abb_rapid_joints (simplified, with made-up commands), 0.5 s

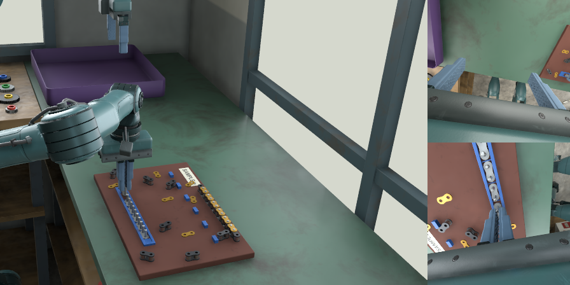R joints 119 39 -115 107 -70 79 -28, 431 -158 46, 0 0 -100, -100 1 0, 4. L joints 140 23 -127 64 -45 100 -150, 507 202 267, 0 0 -100, 0 -100 0, 110. Torso joints 266. Base. Camera 127 -1281 727, 38 82 -44, 92 -39 7
T_ROB_R: MoveAbsJ [119.2,38.8,-114.7,107.4,-69.7,78.7,-27.9], v10, fine, tool0;
T_ROB_R: g_MoveTo 3.9;
T_ROB_L: MoveAbsJ [140.1,22.9,-127.0,63.9,-44.7,100.3,-150.2], v10, fine, tool0;
T_ROB_L: g_MoveTo 110.0;
Set_torso [265.6];
Set_base [0.0,0.0,0.0];

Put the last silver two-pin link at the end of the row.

T_ROB_R: MoveAbsJ [118.4,38.7,-115.0,107.6,-70.4,78.0,-27.6], v20, fine, tool0;
T_ROB_R: g_MoveTo 0.0;
Set_base [-0.1,0.0,0.0];
